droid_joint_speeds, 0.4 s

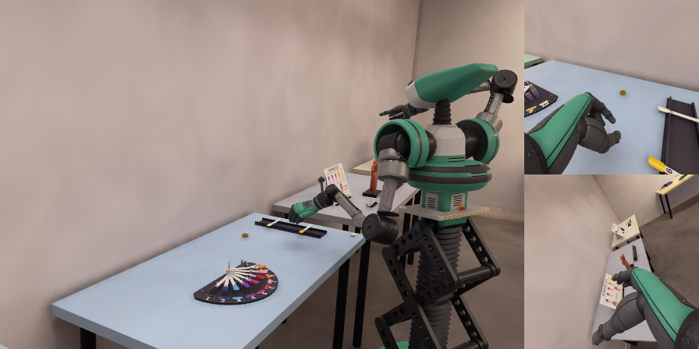R joints 3 140 31 138 -114 63 7, 478 -175 544, 85 40 -34, 38 -92 -12, 96, tips 15 -12 123, 21 106 124, 4 106 125, -13 107 122, -28 104 102. L joints -13 20 -2 123 -24 -72 102, 440 346 101, 56 -6 -83, -22 -97 -8, 6, tips 15 -31 124, 16 -62 125, 6 -44 75, -10 -40 66, -22 -39 59. Torso joints 291. Base. Camera -1081 1423 677, 84 -50 -20, -50 -86 4

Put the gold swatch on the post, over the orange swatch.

[0.00, 0.00, 0.00, 0.00, 0.00, 0.00, 0.00, 0.00, 0.000, 0.000, 0.000, 0.000, 0.000, 0.000, 0.000, 0.000, 0.000, 0.000, 0.000, 0.000, 0.000, 0.000, 0.000, 0.44, 0.37, -0.44, -0.50, 0.84, 0.81, -0.66, 0.93, 0.000, 0.000, 0.000, 0.000, 0.000, 0.000, 0.000, 0.000, 0.000, 0.000, 0.000, 0.000, 0.000, 0.000, 0.000, 0.000, 0.000, 0.000, 0.000]
